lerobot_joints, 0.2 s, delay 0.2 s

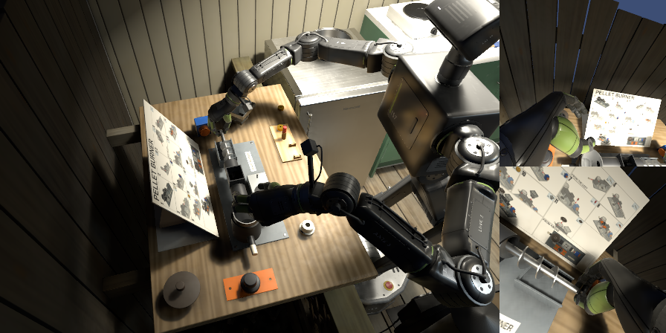R joints 78 43 -84 77 62 -54 35, 637 -249 80, -1 0 -100, 99 10 -1, 7, tips 15 35 125, 23 57 125, 6 56 125, -10 43 56, -22 42 51. L joints 79 60 -55 101 74 -58 79, 591 226 339, 28 -71 -64, -93 -37 0, 46, tips 15 -16 124, 23 -77 126, 6 -78 125, -10 -40 66, -22 -39 60. Torso joints 464. Base. Camera 651 668 970, -8 -63 -77, -99 14 0
{"right_j1.pos": 77.8, "right_j2.pos": 43.1, "right_j3.pos": -83.8, "right_j4.pos": 77.3, "right_j5.pos": 61.6, "right_j6.pos": -54.4, "right_j7.pos": 35.2, "right_grip.pos": 7, "right_thumb_x.pos": 15.2, "right_thumb_y.pos": 34.8, "right_thumb_z.pos": 124.6, "right_index_x.pos": 23.3, "right_index_y.pos": 57.3, "right_index_z.pos": 125.3, "right_middle_x.pos": 6.2, "right_middle_y.pos": 56.5, "right_middle_z.pos": 125.4, "right_ring_x.pos": -10.0, "right_ring_y.pos": 43.1, "right_ring_z.pos": 55.8, "right_little_x.pos": -21.9, "right_little_y.pos": 42.1, "right_little_z.pos": 50.7, "left_j1.pos": 78.7, "left_j2.pos": 59.7, "left_j3.pos": -55.0, "left_j4.pos": 100.5, "left_j5.pos": 73.7, "left_j6.pos": -58.5, "left_j7.pos": 79.0, "left_grip.pos": 48, "left_thumb_x.pos": 15.1, "left_thumb_y.pos": -16.4, "left_thumb_z.pos": 124.4, "left_index_x.pos": 23.4, "left_index_y.pos": -77.4, "left_index_z.pos": 125.8, "left_middle_x.pos": 6.3, "left_middle_y.pos": -77.5, "left_middle_z.pos": 125.1, "left_ring_x.pos": -10.0, "left_ring_y.pos": -40.2, "left_ring_z.pos": 66.0, "left_little_x.pos": -21.5, "left_little_y.pos": -38.9, "left_little_z.pos": 59.5, "t1.pos": 463.7, "forward.pos": 0.0, "left.pos": 0.0, "turn_left.pos": 0.0}

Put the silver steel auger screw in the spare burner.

{"right_j1.pos": 77.8, "right_j2.pos": 40.6, "right_j3.pos": -84.1, "right_j4.pos": 79.2, "right_j5.pos": 59.0, "right_j6.pos": -56.5, "right_j7.pos": 39.9, "right_grip.pos": 0, "right_thumb_x.pos": 16.3, "right_thumb_y.pos": 52.0, "right_thumb_z.pos": 118.5, "right_index_x.pos": 21.8, "right_index_y.pos": 49.6, "right_index_z.pos": 122.7, "right_middle_x.pos": 5.5, "right_middle_y.pos": 46.6, "right_middle_z.pos": 120.5, "right_ring_x.pos": -10.1, "right_ring_y.pos": 43.4, "right_ring_z.pos": 55.7, "right_little_x.pos": -21.6, "right_little_y.pos": 42.1, "right_little_z.pos": 50.6, "left_j1.pos": 78.6, "left_j2.pos": 59.7, "left_j3.pos": -55.0, "left_j4.pos": 100.6, "left_j5.pos": 73.6, "left_j6.pos": -58.4, "left_j7.pos": 79.0, "left_grip.pos": 48, "left_thumb_x.pos": 14.9, "left_thumb_y.pos": -16.5, "left_thumb_z.pos": 124.4, "left_index_x.pos": 23.3, "left_index_y.pos": -77.3, "left_index_z.pos": 125.8, "left_middle_x.pos": 6.4, "left_middle_y.pos": -78.2, "left_middle_z.pos": 125.2, "left_ring_x.pos": -10.1, "left_ring_y.pos": -40.3, "left_ring_z.pos": 65.3, "left_little_x.pos": -21.6, "left_little_y.pos": -39.2, "left_little_z.pos": 59.0, "t1.pos": 464.4, "forward.pos": -0.1, "left.pos": 0.0, "turn_left.pos": 0.0}
